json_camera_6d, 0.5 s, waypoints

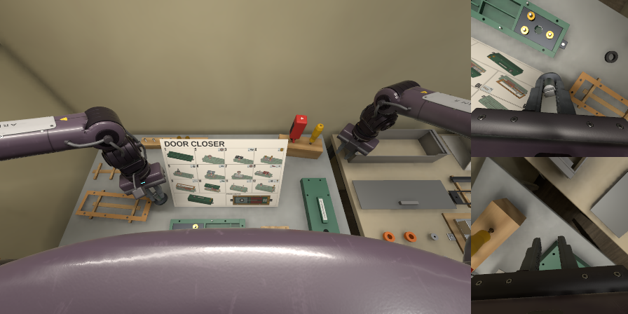R 418 -14 729, 0 49 87, 71 62 -35, 26. L -256 124 610, 8 65 75, -93 32 -18, 19. Base. Head 0 60. Camera 770, 0 -50 -87
{"right": {"position": [0.418, -0.014, 0.729], "rotation": [0.706, -0.615, 0.350, 0.708, 0.616, -0.345], "gripper": 0.026}, "left": {"position": [-0.256, 0.124, 0.610], "rotation": [0.363, 0.683, -0.633, -0.928, 0.324, -0.183], "gripper": 0.019}, "base": [0.000, 0.000, 0.000], "head": [0.000, 1.049]}

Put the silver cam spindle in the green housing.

{"right": {"position": [0.418, -0.014, 0.729], "rotation": [0.706, -0.615, 0.351, 0.708, 0.617, -0.345], "gripper": 0.026}, "left": {"position": [-0.196, 0.205, 0.596], "rotation": [-0.204, 0.725, -0.657, -0.978, -0.177, 0.108], "gripper": 0.000}, "base": [0.000, 0.000, 0.000], "head": [0.000, 1.047]}
